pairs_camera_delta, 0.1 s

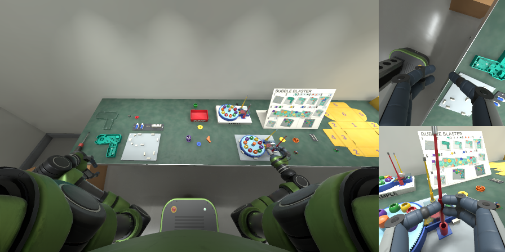R 552 131 801, 35 -63 69, 93 28 -22, 1, tips 0 -10 129, 12 9 130, -12 8 131. L -481 222 641, 0 58 82, -34 -77 54, 25, tips 0 22 146, 12 -21 147, -12 -21 147. Base. Head 0 54. Camera 1565, 0 -58 -81

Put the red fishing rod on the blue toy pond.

R: position x=-1 y=+1 z=+1 rotation rx=-0.1 ry=+0.3 rz=+0.1 grip=-1 thumb thumb_x=+0 thumb_y=+3 thumb_z=-1 index index_x=+0 index_y=-5 index_z=-3 middle middle_x=+0 middle_y=-6 middle_z=-4 | L: position x=+0 y=+0 z=+0 thumb thumb_x=+0 thumb_y=+0 thumb_z=+0 index index_x=+0 index_y=+0 index_z=+0 middle middle_x=+0 middle_y=+0 middle_z=+0 | base forward=+0 left=+0 turn_left=+0.0
